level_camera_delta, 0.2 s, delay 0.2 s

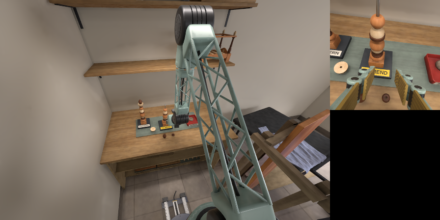R 61 754 750, -12 76 64, 98 0 18, 52. Base. Camera 934, 0 63 78, 100 0 0

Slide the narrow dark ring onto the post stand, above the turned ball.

R524583475499503500500
